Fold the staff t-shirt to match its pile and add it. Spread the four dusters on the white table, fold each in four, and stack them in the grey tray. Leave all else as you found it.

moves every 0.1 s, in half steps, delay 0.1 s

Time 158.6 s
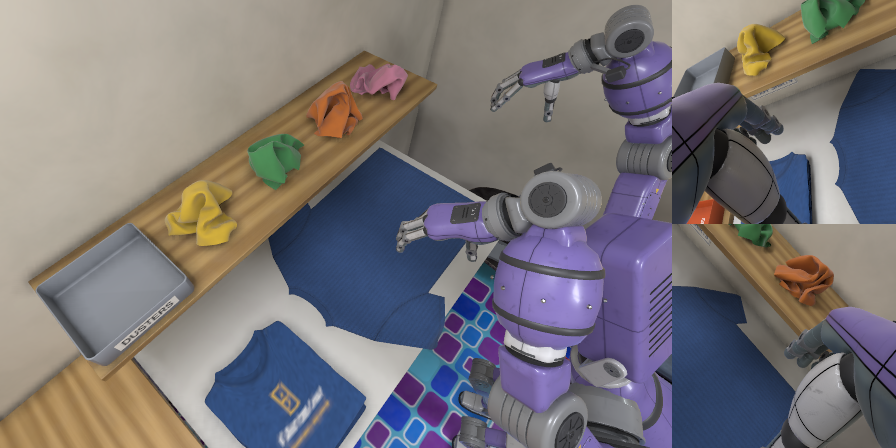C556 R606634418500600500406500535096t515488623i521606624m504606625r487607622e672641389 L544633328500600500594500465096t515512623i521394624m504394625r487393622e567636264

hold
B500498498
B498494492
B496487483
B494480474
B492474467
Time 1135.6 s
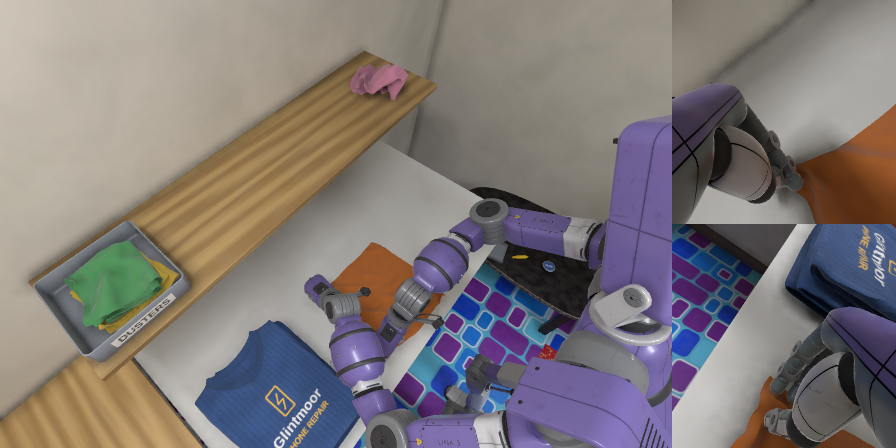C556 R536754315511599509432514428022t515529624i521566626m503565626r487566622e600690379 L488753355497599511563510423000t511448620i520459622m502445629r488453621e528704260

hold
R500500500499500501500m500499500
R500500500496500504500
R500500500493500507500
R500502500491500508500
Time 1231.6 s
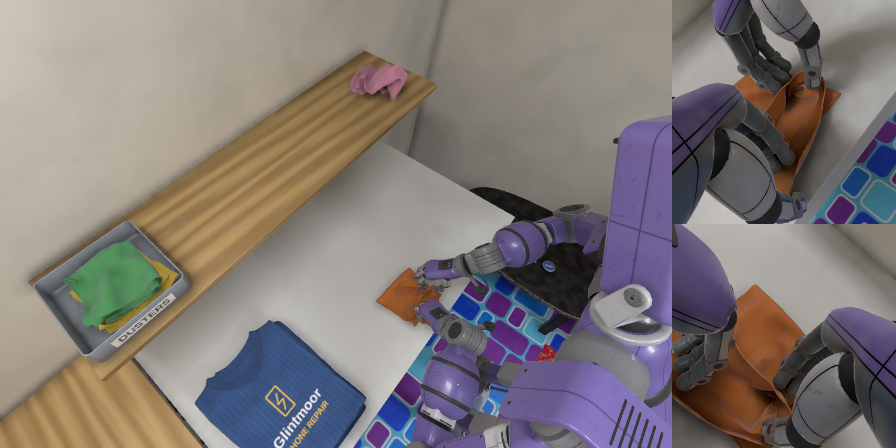C556 R572753361497600492404500529028t515525624i521568625m504568625r488569621e666705388 L570757336505600501542499409026t515474624i521432625m504433625r488432622e545716245

hold
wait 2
Lt500496500i500504500m500504501r500505500
L500506500
Li500504500r500505500
L499504501t500496500i500504500m500504500r500505500
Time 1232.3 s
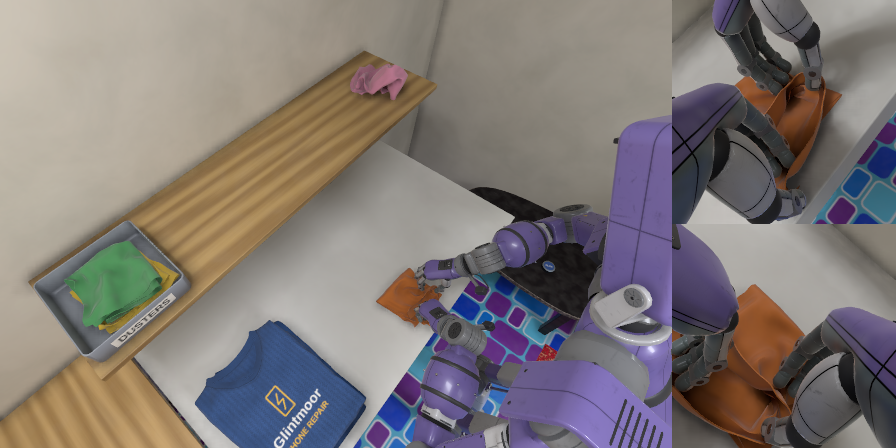C556 R572753361497600492404500529028t515525624i521568625m504568625r488569621e666705388 L570758337505600502542499409019t515471624i521436625m504437625r488437622e545716245

Li500504500m500504500r500505500
L499506501t500497500i500505500r500505500
L500506503t499496500i500505500m500504501r500505500
L499504501i500505500r500505500
L499504501t500495500i500505500m500503501r500506500
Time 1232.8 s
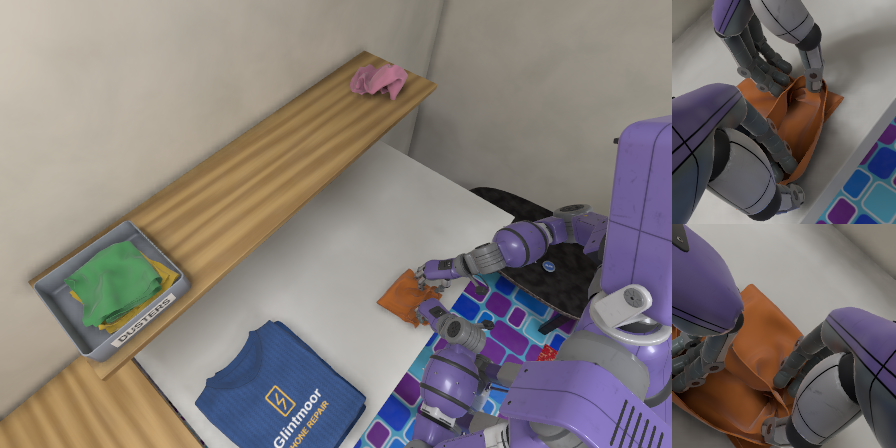C556 R572753361497600492404500529028t515525624i521568625m504568625r488569621e666705388 L570758337505600502542499409009t515467624i521442625m504443625r488444622e545716246

L499506501t500495500i500505500m500504500r500506500
Lt500495500i500505500m500504500r500506500
L500506500t500494500i500505500m500504501r500505500
L500506500t500494500i500505499m500504501
Lt500492499i500505498m500504500
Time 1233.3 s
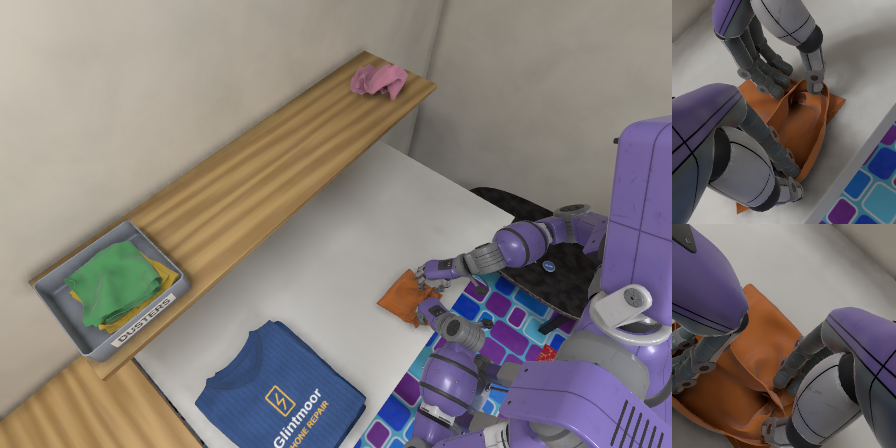C556 R572753361497600492404500529028t515525624i521568625m504568625r488569621e666705388 L569757338505600502542499409000t515463626i521449626m504448625r488452622e545716246

L499506499i500503499m499500500
L500506497t501479492i499510496m500505497
Lt504464482i498519491m501509495
Lt506454472i497526486m501513493
L499504499
hold
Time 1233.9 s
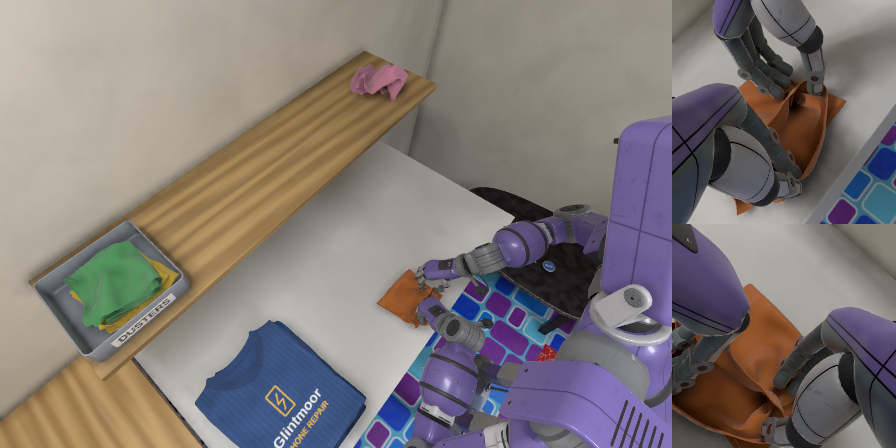C556 R572753361497600492404500529028t515525624i521568625m504568625r488569621e666705388 L569757338505600502542499409000t516459625i521450625m506449625r488453622e545716246

hold
hold
hold
hold
Rt500503500i500496500m500497500r500497500
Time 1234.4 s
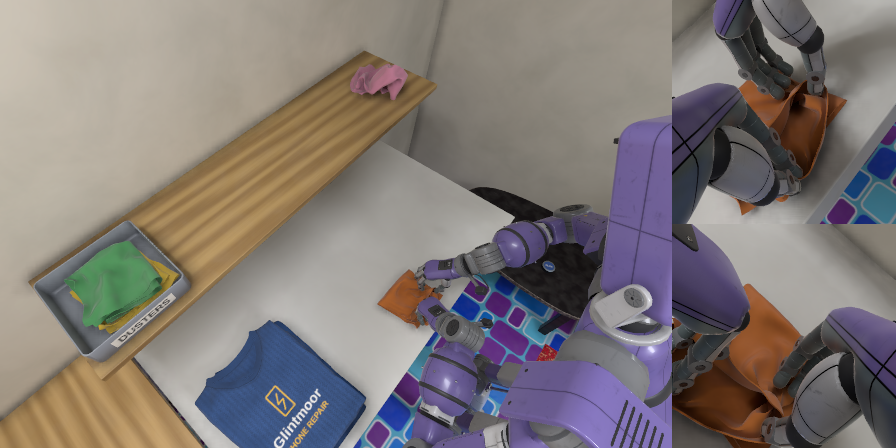C556 R572753361497600492404500529028t515525624i521568625m504568625r488569621e666705388 L569757338505600501542499409000t515458625i522450626m508449626r488453622e545716246

Rt500505500i500495500m500496500r500495500
Ri500495500m500496500
Rt500505500i500494500m500495500r500495500
Rt500504500i500494500m500496500r500495500
Rt500504500i500494500m500495500r500495500
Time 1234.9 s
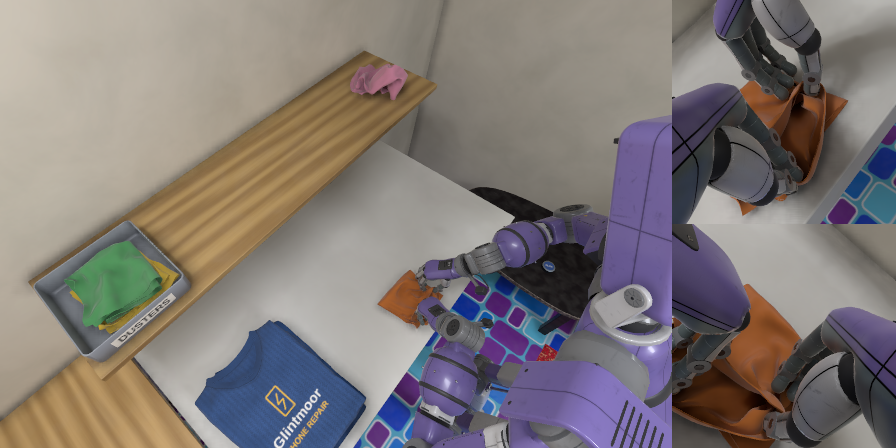C556 R572753361497600492404500529017t515530624i521563626m504563625r488564621e666705388 L569757338505600501542499409000t513456624i522452625m508447626r488453622e545716247

Rt500504500i500494500m500495500r500495500
Rt500505500i500494500m500495500r500495500
Rt500505500i500494500m500495500r500495500
Rt500505500i500493499m500495500r500495500
Rt499505500i500493498m500495500r500495500
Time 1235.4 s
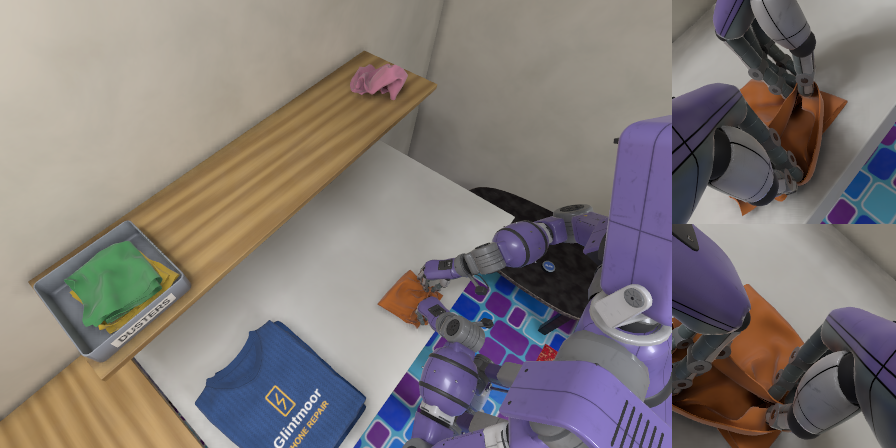C556 R572753361497600492404500529003t516537625i521554626m504556625r488556622e666705388 L569757338505600501542499409000t513456624i522451625m508447626r488453622e545716246

Rt499506500m500495500r500495500
Rt500508499m500495500r500495500
Rt500506499i499499500m500499500r500495500
Rt502522491i498488495m501495497
Rt504537481i497478490m501490494
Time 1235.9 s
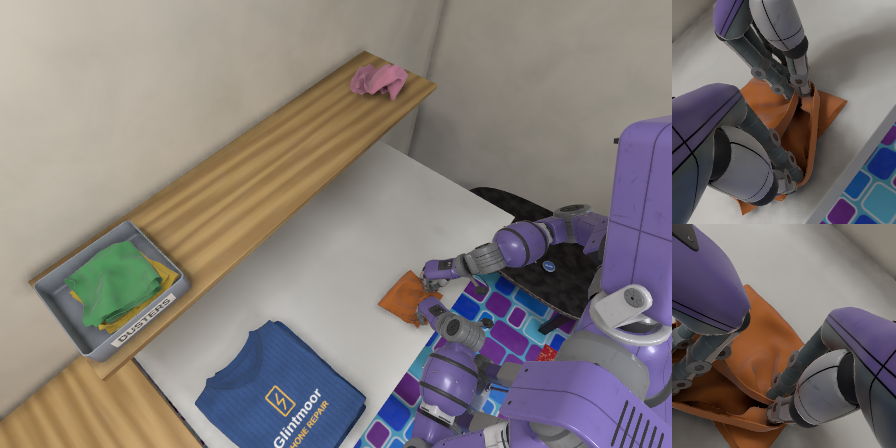C556 R572753361497600492404500529000t515539626i522552626m504550626r487548622e666705388 L569757338505600501542499409000t513456624i522452625m509446626r488453622e545716247

Rt507545472i497472485m501487492
Rt507543473
hold
Rt507540474
hold
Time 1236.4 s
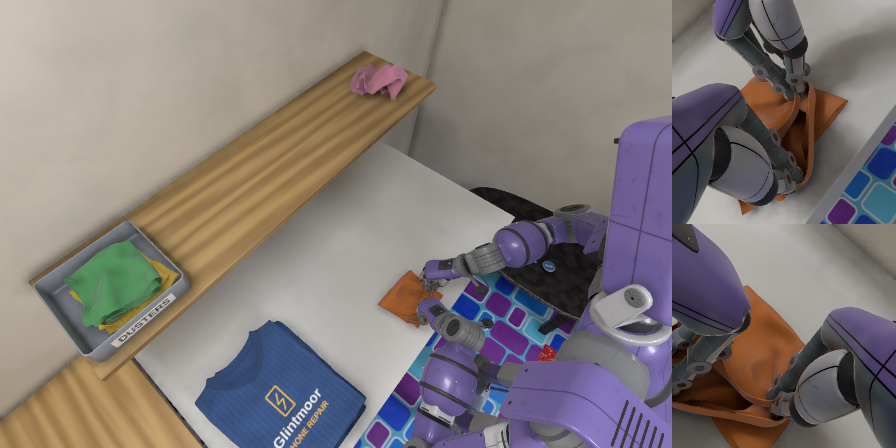C556 R572753361497600492404500529000t515545624i522551626m506551625r488547622e666705388 L569757338505600501542499409000t513456624i522452625m509446626r488453622e545716247

hold
hold
R499496501 L497500500
R499492501 L493494501
R497488503 L489486505
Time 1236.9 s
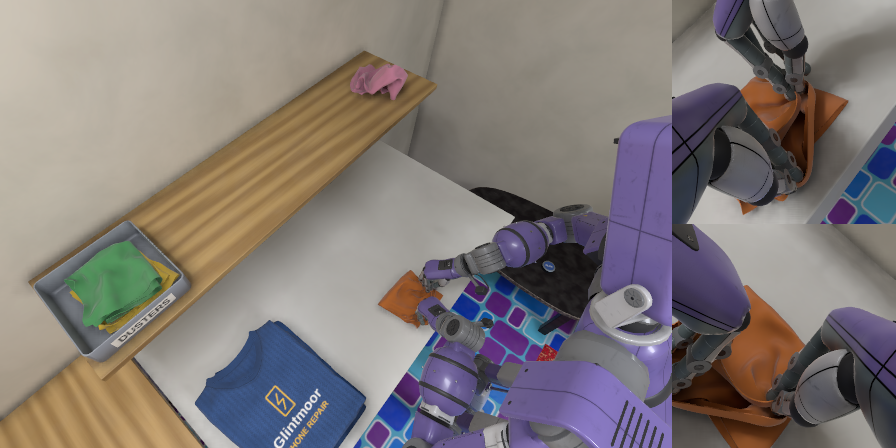C556 R572753361497600492404500529000t514546623i522551626m506552626r488547622e666705388 L569757338505600501542499409000t513456624i522452625m509446626r488453622e545716247

R497486503 L484480507
R497486503 L483476508
R497488503 L481478509
R496488504 L481478509501500499500
R494488506 L479478509
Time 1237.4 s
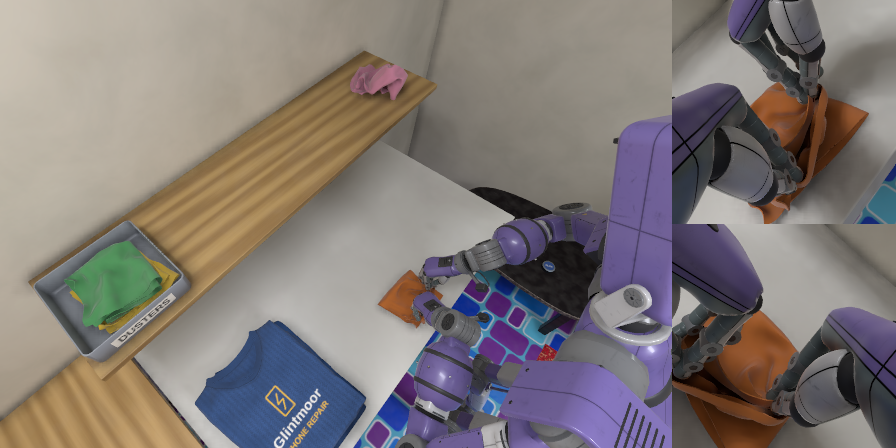C556 R571750361497600492404500529000t514546623i522551626m506552626r488547622e665705389 L565752340505600501542499409000t513456624i522452625m509446626r488453622e542715248

R493488507501500499500 L477480508501502499500
R491490505 L477482508
R491492505 L480488508
R494496506 L486492505501500499500
hold
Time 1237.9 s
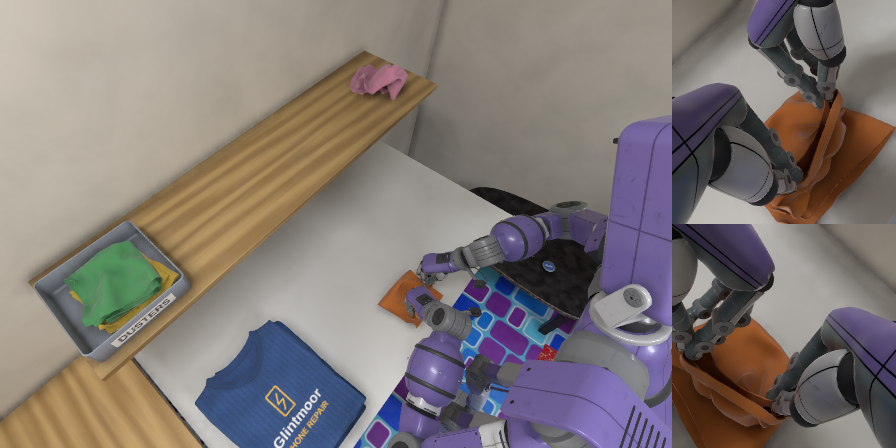C556 R569747363498600493404500529000t514546623i522551626m506552626r488547622e663704390 L560747342506600502542499409000t513456624i522452625m509446626r488453622e539712249

L497498500
hold
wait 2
R500494500 L497492503
R499486501 L496482504
R497478503 L491472508
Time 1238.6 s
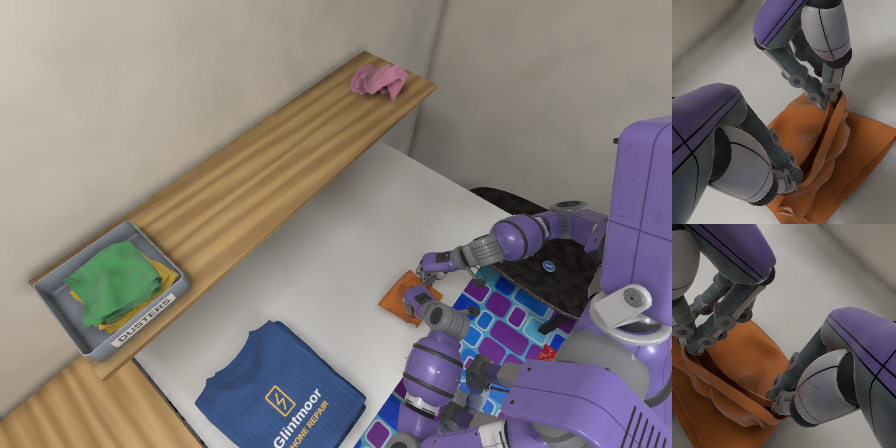C556 R569746363498600493404500529000t514546623i522551626m506552626r488547622e663704390 L559746343507600503542500409000t513456624i522452625m509446626r488453622e538712249

R494474506 L487468510
R491472505 L484466512
R490474507 L483466514
R488474508 L483468517e481486524
R488474508 L480470516
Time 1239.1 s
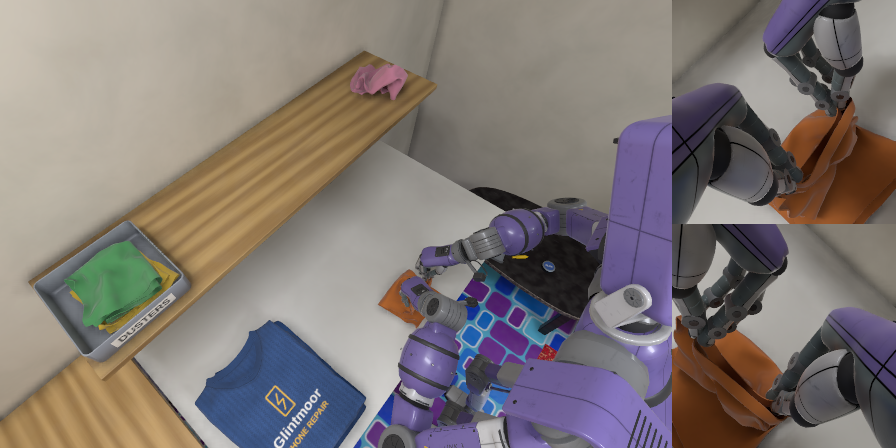C556 R567740365498600493404500529000t514546623i522551626m506552626r488547622e660702392 L555738345507600503542500409000t513456624i522452625m509446626r488453622e535710253

R486472511 L478472518
R481474512 L476472518
R478476515 L474474519
R477476516e476486512 L473476521
R475478521 L473480523
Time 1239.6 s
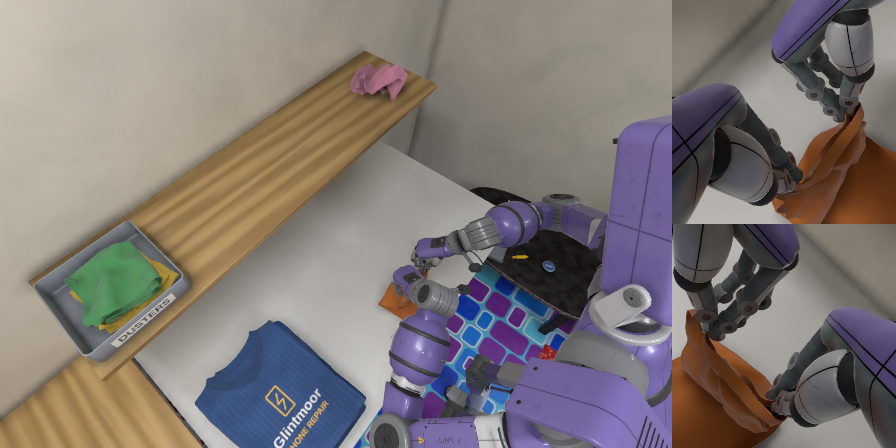C556 R562733368498600493404500529000t514546623i522551626m506552626r488547622e655701394 L549731350507600502541499409000t513456624i522452625m509446626r488453622e531706259

R475482521 L473482523
R475486521 L473486523
R474488519 L470488523
R473490521 L468490525
R475492521 L470492523
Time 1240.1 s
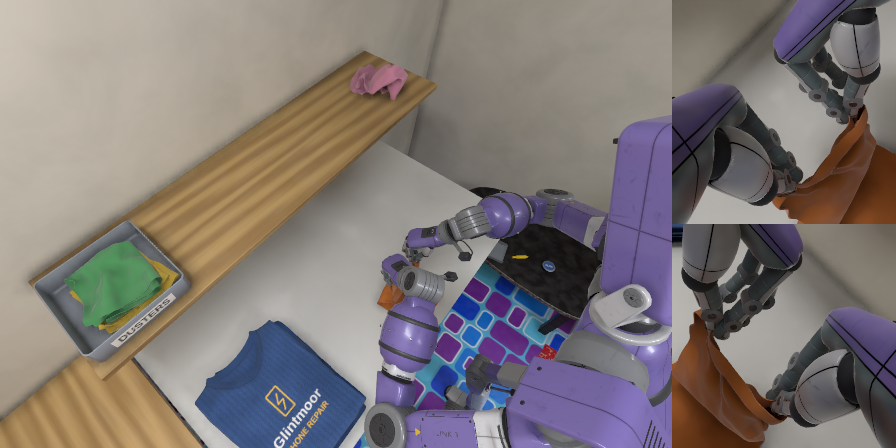C556 R556729373498600493404500529000t514546623i522551626m506552626r488547622e650698396 L542726356507600502542500409000t513456624i522452625m509446626r488453622e528703264

R478494518 L475496521
R484498512 L483498514
R491500505 L490498507
hold
L500500500
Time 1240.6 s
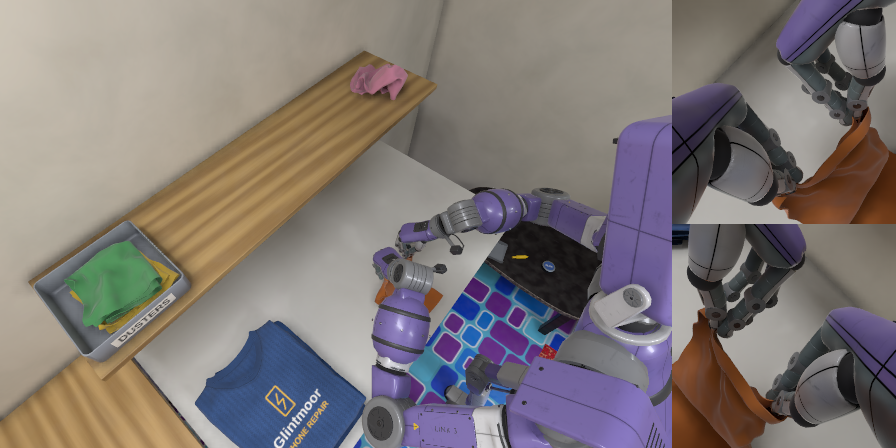C556 R552728376498600493404500529000t514546623i522551626m506552626r488547622e646697397 L537725360507600502541499409000t513456624i522452625m509446626r488453622e527701267

hold
hold
R506502497 L504502496
R512504492 L512504489
R519506485 L520508484
R523510481 L525512479
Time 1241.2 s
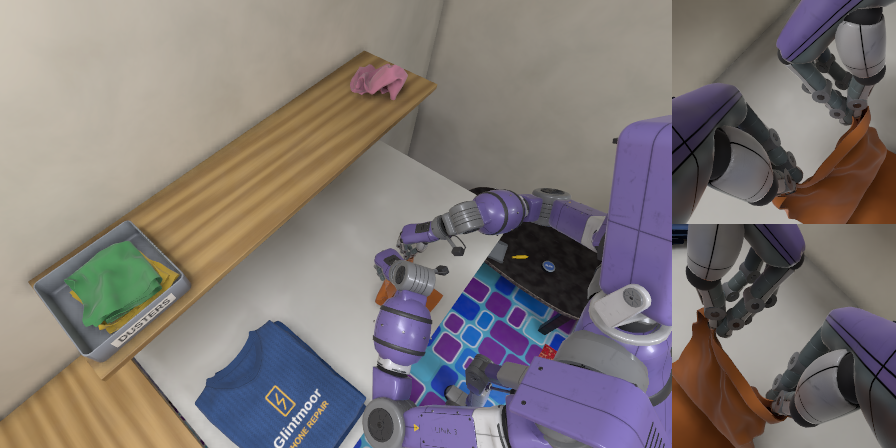C556 R553728375498600493404500529000t514546623i522551626m506552626r488547622e647698397 L538726359507600503542500409000t513456624i522452625m509446626r488453622e527702266

R526512481 L525512479
R524512482 L526514478
R524512482 L526516478
R522514482 L525516479e505506482
R523516481 L522518479e505504482
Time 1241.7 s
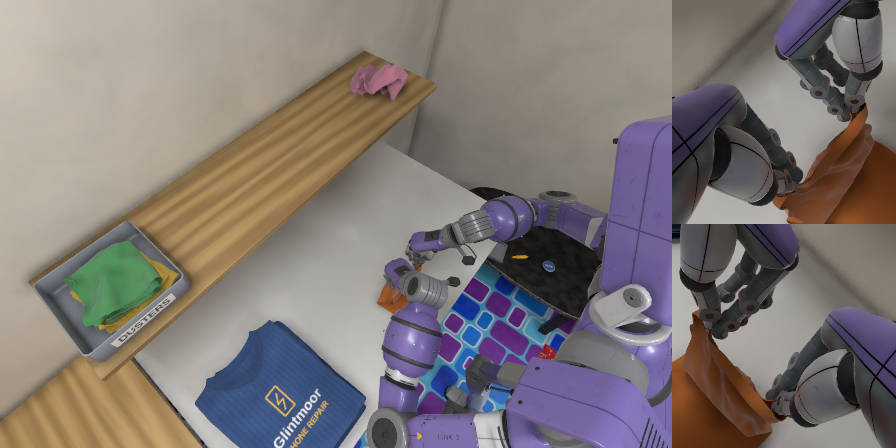C556 R559731370498600493404500529000t514546623i522551626m506552626r488547622e652699395 L545730353507600503542500409000t513456624i522452625m509446626r488453622e530705262

R522518482 L522518479
R522518485 L523522481
R522520485 L522522482
R520522484 L520524481
R519522485 L520524481
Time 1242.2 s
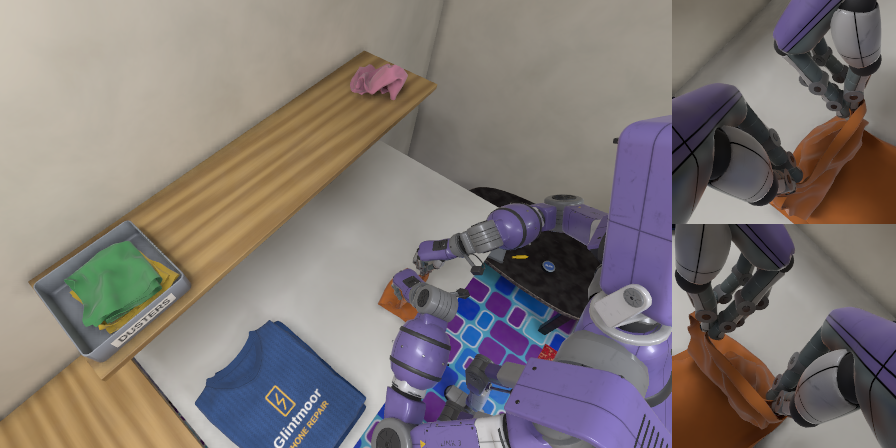C556 R565736366498600493404500529000t514546623i522551626m506552626r488547622e657701394 L551735348507600503542500409000t513456624i522452625m509446626r488453622e532707257

R519522485 L519526482
R519524485 L519524485
R520524486 L519526485
R520524486 L517528483
R517524486 L517528483
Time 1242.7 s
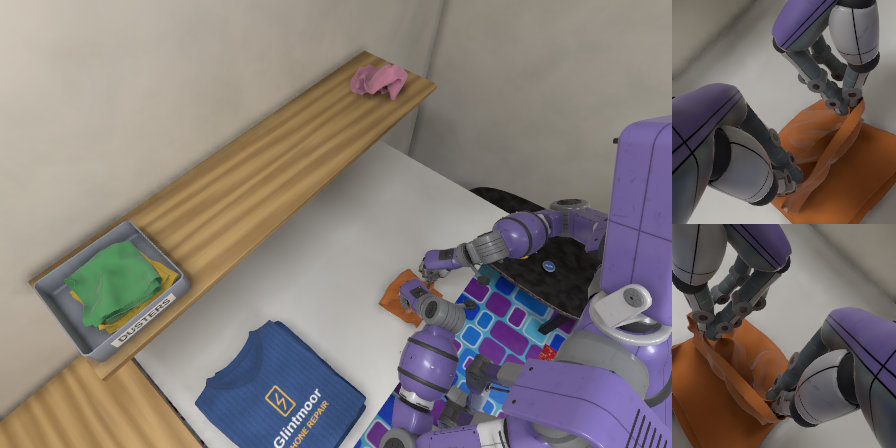C556 R570742362498600493404500529000t514546623i522551626m506552626r488547622e662703391 L556742344507600503541500409000t513456624i522452625m509446626r488453622e535710252

R517526486e514502495 L517528483
R517528486 L517530486
R516526488 L516532488
R514528489 L513532488
R513528490 L512530489
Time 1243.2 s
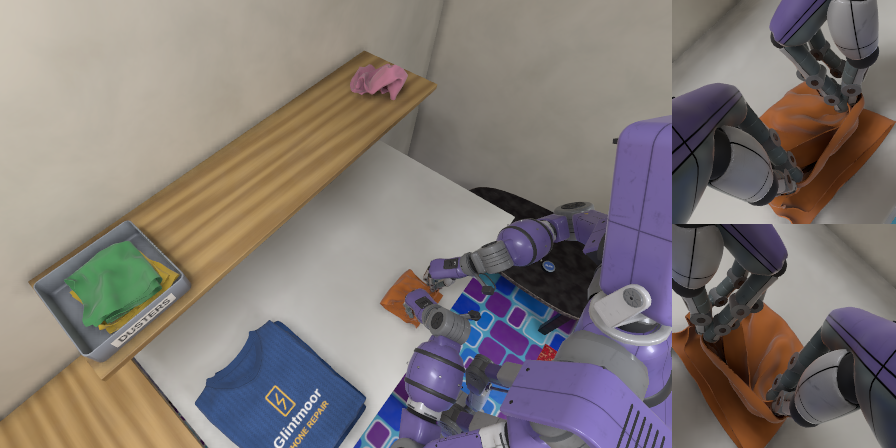C556 R574749359498600493404500529000t514546623i522551626m506552626r488547622e666704389 L560749340507600503541500409000t513456624i522452625m509446626r488453622e539712247

R510524493 L509526492e504502490
R507518496 L506520494
R503510497 L503510497
hold
hold
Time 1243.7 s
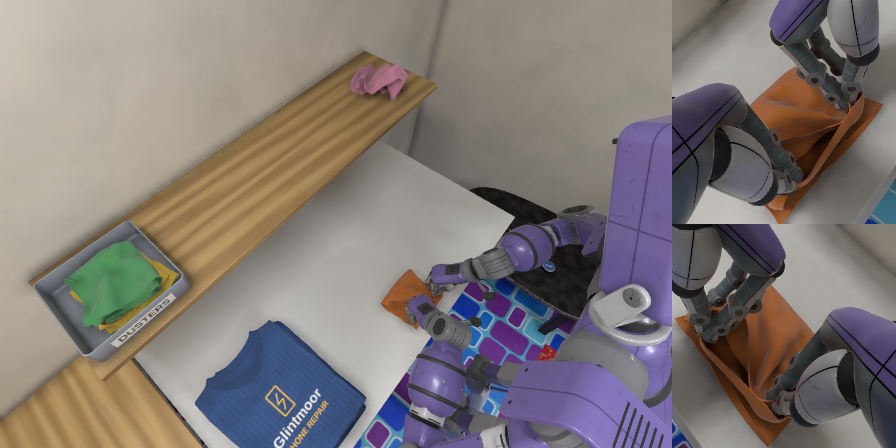C556 R576754357498600493404500529000t514546623i522551626m506552626r488547622e669705387 L562754339507600503542500409000t513456624i522452625m509446626r488453622e540713245

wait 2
R501500499t506534479i497476488m499487493r500502500 Lt507464478i497521488m496514492r500498500
Rt504516491i499492496m499497496r499509501 Lt505483491i499506496m496505496r499492500
Rt502492500i500507499m499508499r500513501 Lt503507499i500489500m498492498r500485500
Rt502483502i500513500m501512500r500515500 Lt503518502i501484501m501487500r500484500
Rt502480502i499514499m500511500r500511499 L501500499t503521502i499483500m501487500
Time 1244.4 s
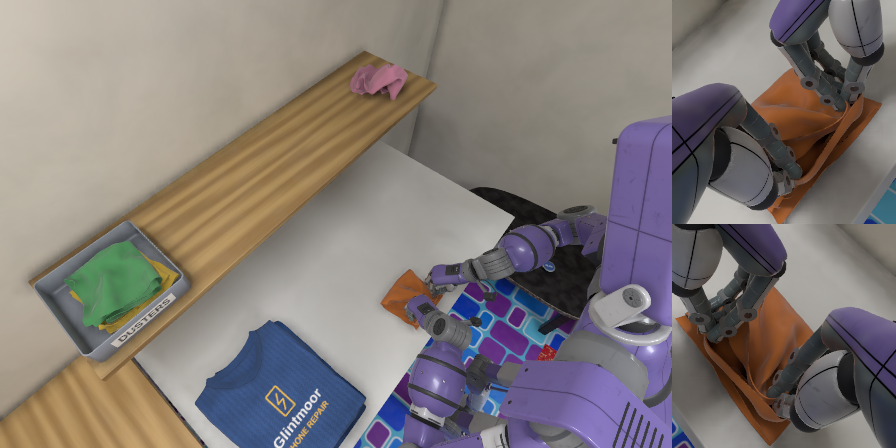C556 R576754357498600493404500529000t514544622i522555625m504557625r487557622e669706387 L562754338507600503541500409000t513456622i522447625m504443624r487443622e541713245

Rm500506500r500506499 Lm500493501r500494500
Rt500495500i499503500m500501500 Lt500504501i499497500m500498501
Rt500501500i500499500 Lm500501500
R501500499t500503500i500501500r500498500 Lt500496500i500499500m500501500r500501500
R503500497t500508498i500499499m500498499r500496500 L501500499t500490498i500503499m500503499r500505500
